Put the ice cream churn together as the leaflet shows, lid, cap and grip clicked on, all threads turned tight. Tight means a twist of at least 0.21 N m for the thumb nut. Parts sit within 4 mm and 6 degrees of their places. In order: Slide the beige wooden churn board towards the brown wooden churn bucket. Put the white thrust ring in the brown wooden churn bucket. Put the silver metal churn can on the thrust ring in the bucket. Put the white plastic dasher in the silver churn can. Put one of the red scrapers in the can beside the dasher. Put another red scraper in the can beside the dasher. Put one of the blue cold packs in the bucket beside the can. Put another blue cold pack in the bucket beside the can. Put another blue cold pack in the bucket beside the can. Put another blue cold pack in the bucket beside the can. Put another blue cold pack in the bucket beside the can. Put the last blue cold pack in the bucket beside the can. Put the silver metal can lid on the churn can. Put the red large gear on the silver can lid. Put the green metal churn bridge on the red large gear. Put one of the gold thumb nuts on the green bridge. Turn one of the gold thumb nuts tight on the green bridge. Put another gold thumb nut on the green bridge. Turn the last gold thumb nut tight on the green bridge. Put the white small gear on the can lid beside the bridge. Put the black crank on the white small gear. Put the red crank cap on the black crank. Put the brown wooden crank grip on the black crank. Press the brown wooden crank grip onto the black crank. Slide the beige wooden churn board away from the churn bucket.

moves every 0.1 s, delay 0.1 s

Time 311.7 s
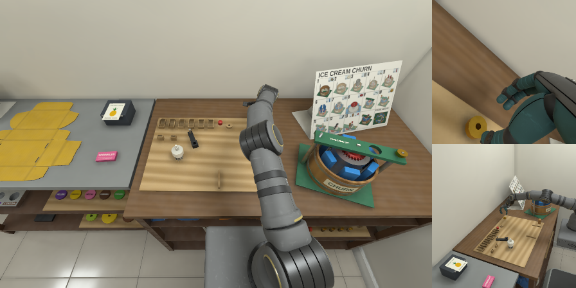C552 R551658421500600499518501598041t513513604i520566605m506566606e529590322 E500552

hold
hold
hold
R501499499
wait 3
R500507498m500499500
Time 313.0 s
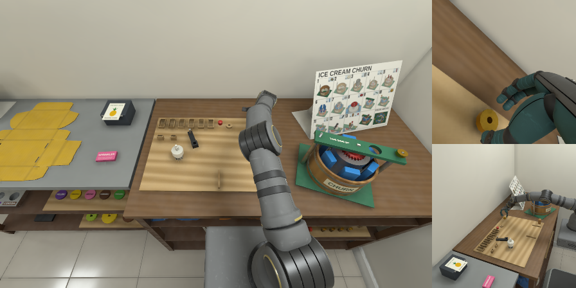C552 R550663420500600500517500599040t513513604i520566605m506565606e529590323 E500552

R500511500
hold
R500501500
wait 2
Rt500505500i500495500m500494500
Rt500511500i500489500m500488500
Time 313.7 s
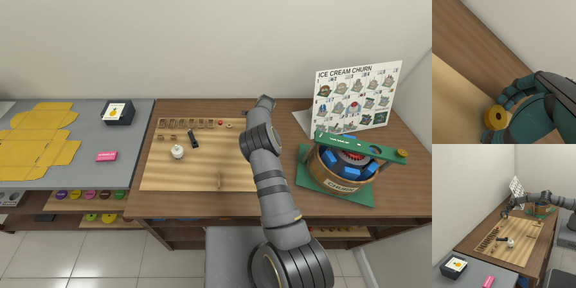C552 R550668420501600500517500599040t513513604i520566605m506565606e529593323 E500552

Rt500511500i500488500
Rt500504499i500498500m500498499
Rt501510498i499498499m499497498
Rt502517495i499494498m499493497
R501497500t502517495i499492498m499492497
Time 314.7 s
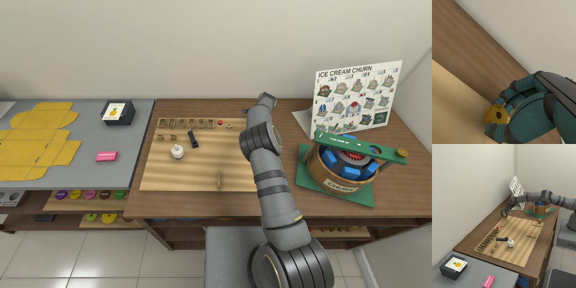C552 R551664420501600500517500599022t513522604i521557605m505556605e529591323 E500552

R501496500
hold
hold
R509492498501503501500
R517484495501505501500
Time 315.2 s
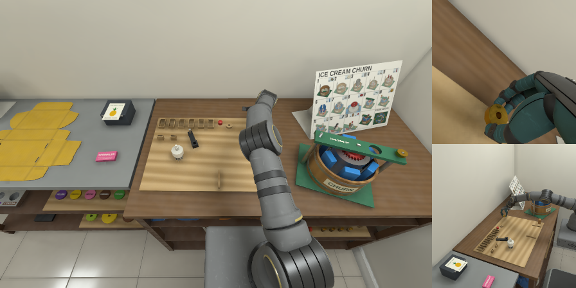C552 R551662420501600500517500599022t513522604i521557605m505556605e529590322 E500552

R530472491501509501500
R538464487500511500500
R543460480500513500500
R542460473500513500500
R539463465500512501500e498468482
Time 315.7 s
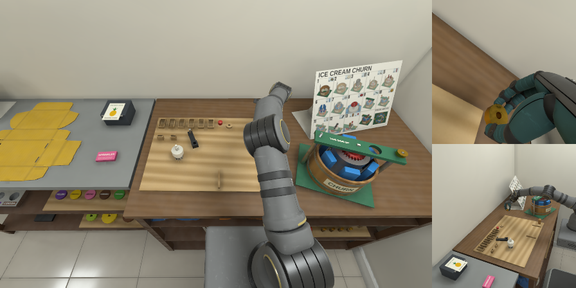C552 R565649415500600501531499595022t513522604i521557605m505556605e530582320 E500552

R536465460500511501500
R535467457499510501500
R534468455499510500500
R534468455499510500500
R534468455500511500500
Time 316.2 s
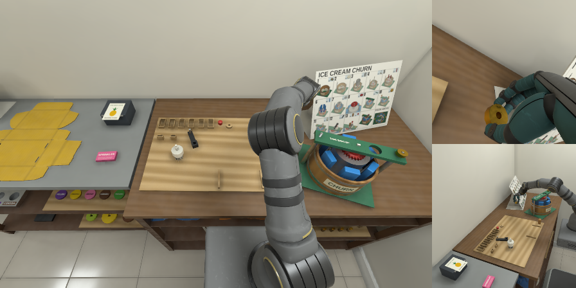C552 R579636399499600501545499589022t513522604i521557605m505556605e530567310 E500552

R534467456500511500500t500518494m500492497
R534468455499510500500
R533468454499510501500
R529470452499509501500e500481473
R514476449500507500500
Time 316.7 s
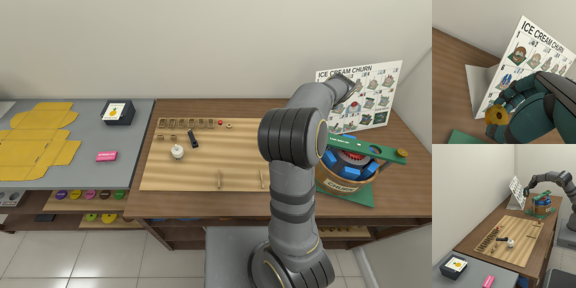C552 R594620378498600502559500580022t512522604i521557605m505557605e531556298 E500552

R498485448500505499500
R487496455
R487503467499501501500
R492505483
hold
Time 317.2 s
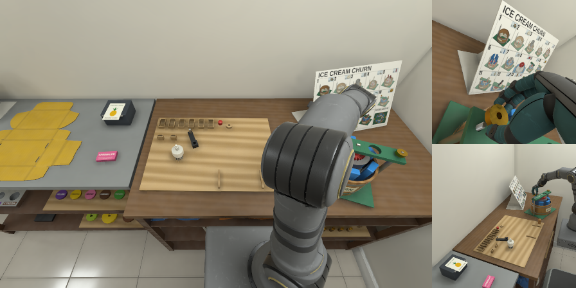C552 R593616359498600503564499577022t511522604i521557605m505557605e529548282 E500552

R499500499499500500500t503518495
hold
hold
R500500501
R500502502
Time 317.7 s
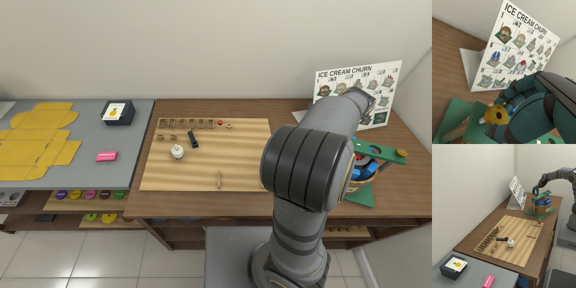C552 R593617358498600502564500577022t512522604i521557605m505557605e528548280 E500552

R500504502
R500505502499500499500
R500505502
R500505501
R500505501
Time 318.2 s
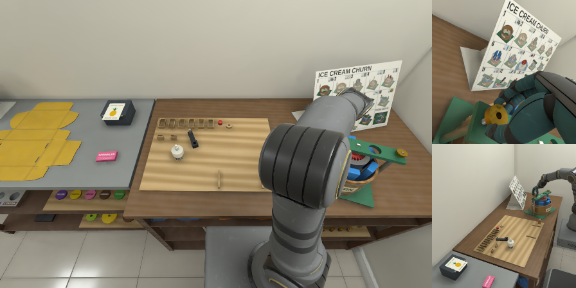C552 R593618358499600501564500577022t512522604i521557605m505557605e528548281 E500552

R500505500
R500506501
R501506501
R501506500
hold
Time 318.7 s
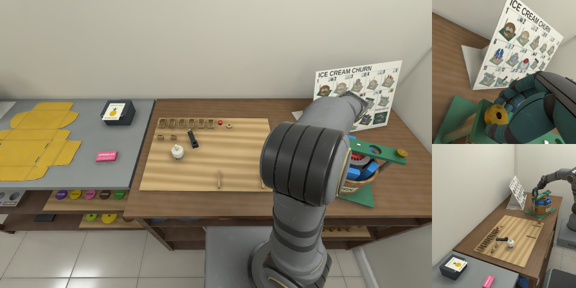C552 R593621359499600501564500577022t512522604i521557605m505557605e528548282 E500552

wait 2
Rt501509498i498495499m500496499
Rt499500500i500499500m500499500
Rt500499500i500501500m500501500
Rt500499500i500501500m500502500
Rt500498500i500502500m500502500
Rt500497500i500503500m500503500
Rt500496500i500504500m500503500
Ri500503500
Ri500501500
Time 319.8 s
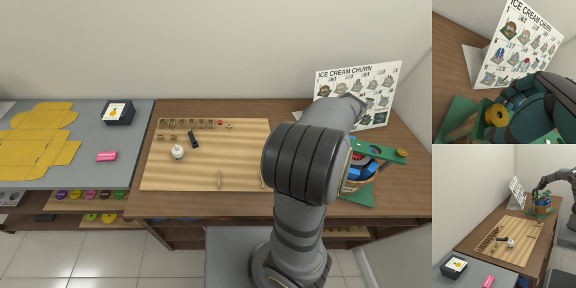C552 R593622358499600501564500577032t512517604i521562605m505561605e529548282 E500552

Rm500501500
R501500501i499499500
R501501501t501500500i499500500
R493501501500500499500
R478500500
R481500492
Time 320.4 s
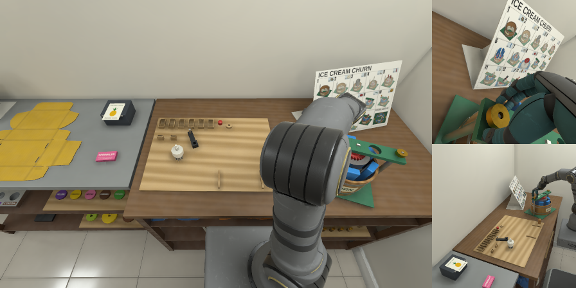C552 R591622359500600501564500577034t513516604i520563605m505563605e528548282 E500552

R505500477499500500500
R528502477m500492499
R537501493m500486498
R534500513i497489500m500489498
R509499533m500498499
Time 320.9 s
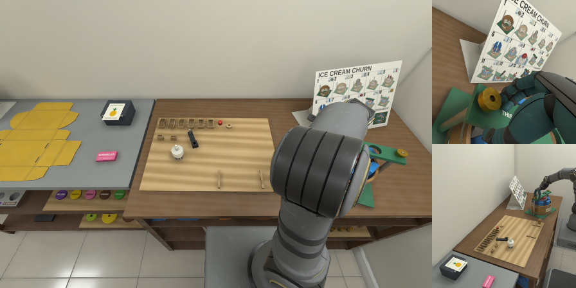C552 R596622354500600500564500577035t513516604i520565605m506562605e530547279 E500552

R480500540i500498500m500502500
R460500520
R456500493i500501500e474497477
R481500471t514511501e489491466
R516501460t504504500
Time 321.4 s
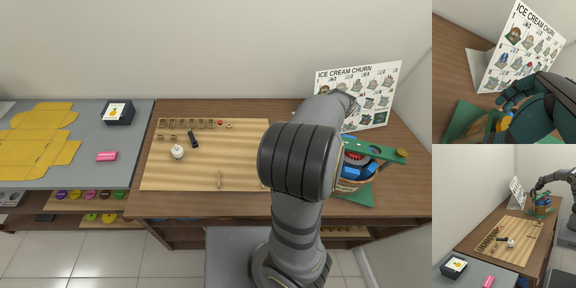C552 R589622362500600500564500577037t510512604i520562606m506562605e528549283 E500552

R536502474t501501500
R539501496t499500500m497488499e525499511
R529500517i497490499m499493499e515506528
R503500534m500498500e498511533
R477502538i500499500e483512525
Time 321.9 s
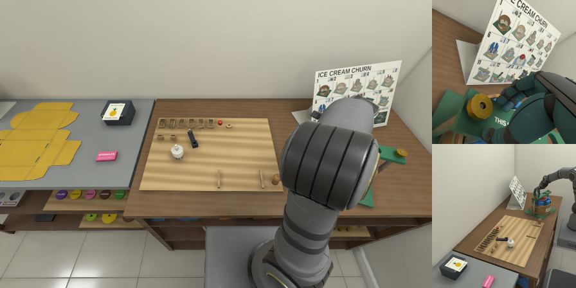C552 R599622357500600500564500577033t513516604i520562605m505562605e534547281 E500552

R460500517m500501500e476504500
R456500492t510504501e476496476
R482499471t515511501
R517501459t504504500
R536502474t500501500
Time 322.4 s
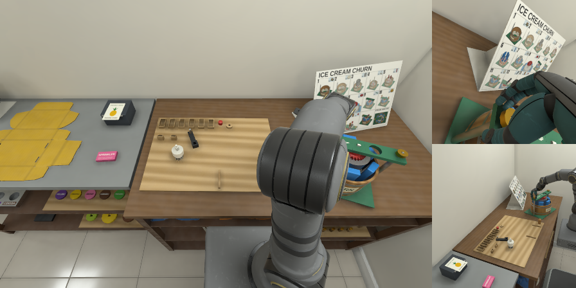C552 R588622358500600501563499577038t514516605i520562606m507570606e527548279 E500552

R538502494m497488499e525499508
R530500514i497490499m499493499e516506526
R507500531m500498500
R481501539i500499500
R462501523i500501500m500501500
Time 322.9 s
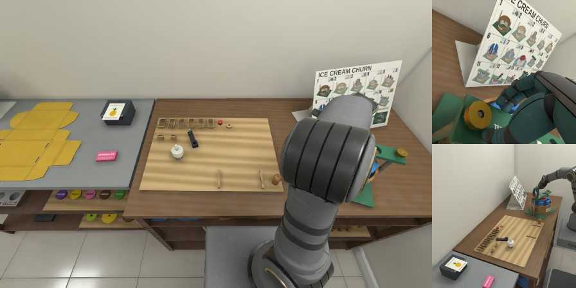C552 R599622358500600500564500577033t513516605i520562605m505562605e535547283 E500552

R456500498
R475499476t515511501
R509500460t505506500
R532502467t501502500
R537503486t499500500m498490498e525496500
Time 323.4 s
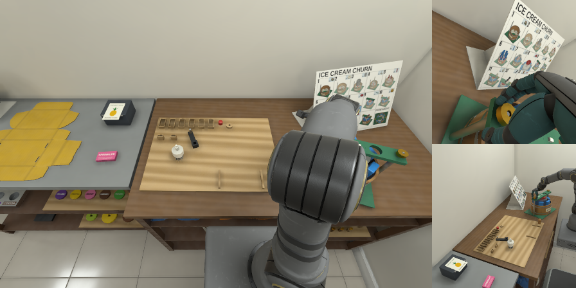C552 R590622356500600501563499577041t514517605i521567606m507573607e530547276 E500552

R530501505i497490500m499490498e517503519
R520499523m500498500e505508531
R497501533i500498500e491511532
R474501535e479511524
R459500514m500501500e473504499
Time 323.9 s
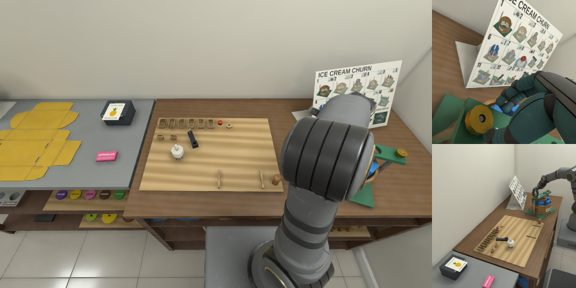C552 R599622359500600500564500577033t512516605i520562605m505562605e535548283 E500552

R457499490t512504501i500501500e475497475
R486500469t515510501e492491466
R519501460t504504500
R537502475t500501500
R536502495m498488499
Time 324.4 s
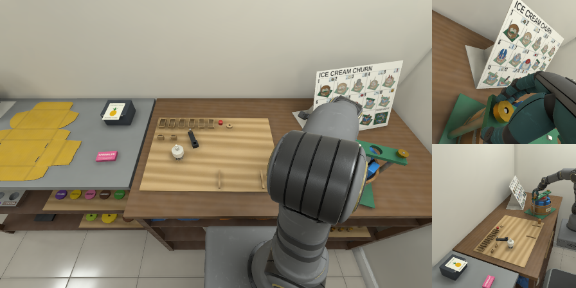C552 R589622356500600501563499577041t515516605i521565606m507573607e530546276 E500552

R528500514i498490499m499494499e515505525
R508500530m500498500
R483501537t499500500i500499500m500501500
R465501525m500501500
R458499502t506503500
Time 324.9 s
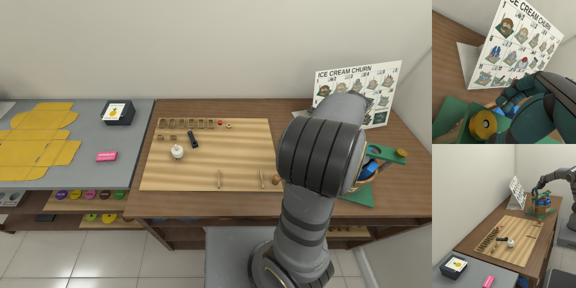C552 R597623361500600499564501577037t507513604i520562605m505562605e534548285 E500552

R468499486t515510501
R498501482
R521501489t502502500
R524501496t499500500
Rm499496499
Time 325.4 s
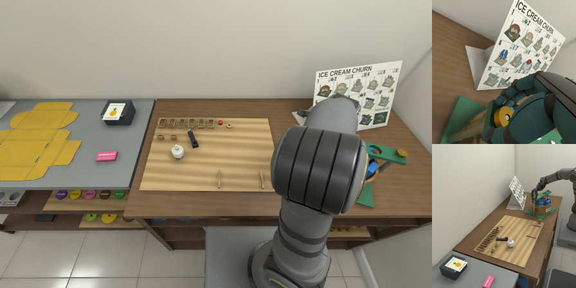C552 R590623359500600500564500577035t514517604i520562605m506566606e531547279 E500552

Rm500499500
hold
R501500500
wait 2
R501501501
hold
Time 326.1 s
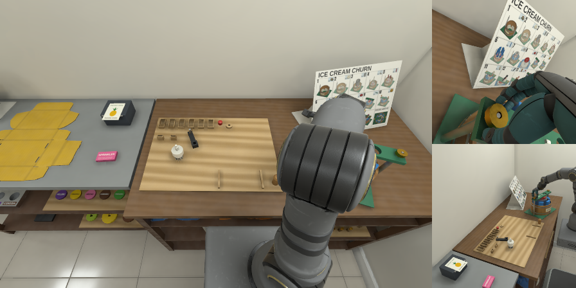C552 R593623358500600500564500577034t513516604i520562605m505563605e533547280 E500552

hold
hold
R485499500
R474498498
R489498485
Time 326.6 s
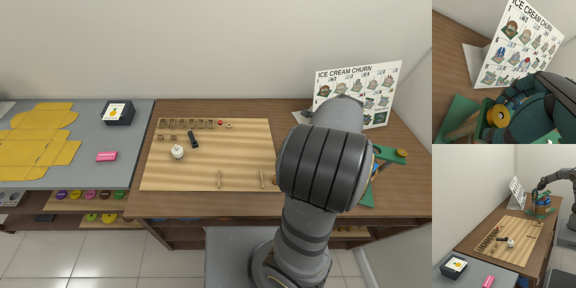C552 R590623359500600500564500577034t513516604i520562605m505564605e532547280 E500552

R516499474
R532501480m500490498
R532501494m499485497
R525499511i497488499m500494499
R518499523i499495499m500499500
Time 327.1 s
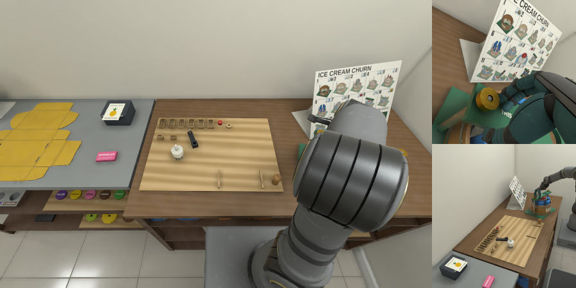C552 R596622354500600500564500577034t513516604i520564605m506561604e536545275 E500552

R498501531i500499500m500502501e490510531
R474502534i500501500e478511525
R460500518e473505504
R456499496t511503501i500501500e475497480
R477499476t515511501e488492467
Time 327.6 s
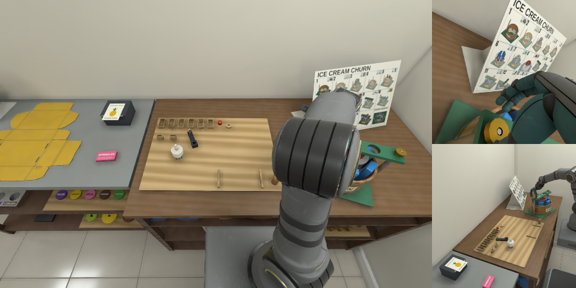C552 R590622364500600500564500577040t506509604i520562605m506562605e532548285 E500552

R511500461t505505500
R532502467t500501500
R537503484m498491498
R529501502499501500500i497491500m498489498
R522499518i498492500m499497499e507506527
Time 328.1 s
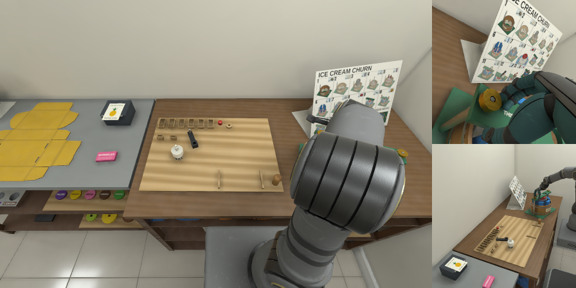C552 R595623354500600500564500577036t513516604i520565605m506563605e535545274 E500552

R507500528i500498500m499500500
R483502535
R464501526i501501500e476507512
R457500503i500501500e474500488
R466499482t515509501e479494472
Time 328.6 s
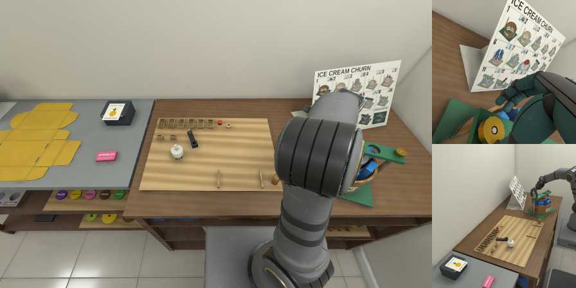C552 R592623364500600500564500577043t502507603i520562605m505562605e533548285 E500552

R500500464t508507500e497491469
R527501463t502502500e515492478
R538502481m499494499e525496496
R535501500t499500500m499488498e519502516
R524499520t499500500i498491499m500496499
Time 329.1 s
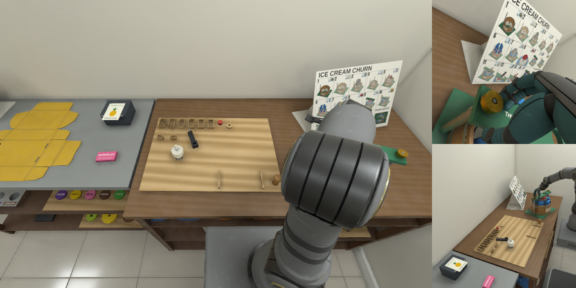C552 R595623354500600500563499577037t514516604i521566606m505564605e533546276 E500552

R501500533i500497500m500499500
R476502536i500499500m500501500
R461500517i500501500
R456500493t511504501e476497478
R480499473t516511501e489492467
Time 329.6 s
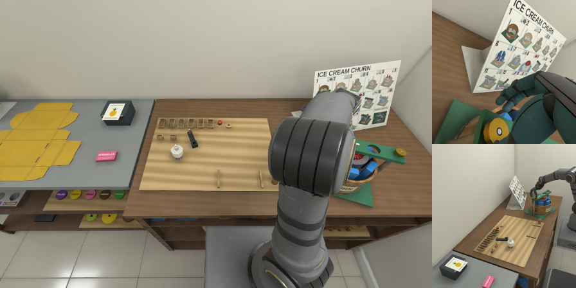C552 R593623364500600500564500577043t500507603i520562605m505562605e531549286 E500552

R514501459t505505500e507490470
R535501472t500501500m500499500e522493488
R538502492m498489499e522499509
R532501512i497490500m499492499e515506527
R510500530m500498500
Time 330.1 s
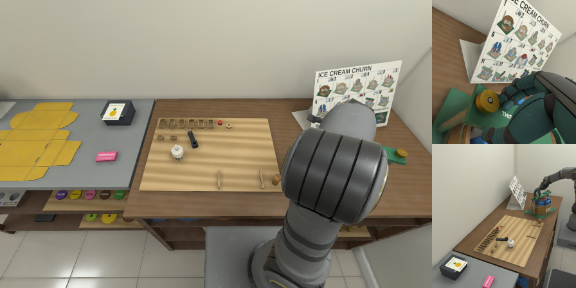C552 R596623355500600500564499577035t513516604i520565605m506563605e533546277 E500552

R484501538i500499500
R464500525m500501500
R456500500
R471499478t515511501
R505501462t507506500
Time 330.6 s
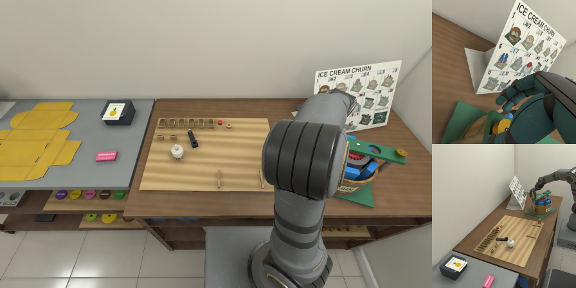C552 R590623363501600500564500577039t508511604i520562605m506562605e529549284 E500552

R531501466t501502500
R538502485t499500500m498492499
R533501504m498488498e518503519
R520500523i498493500m500497500
R496501535i500498500
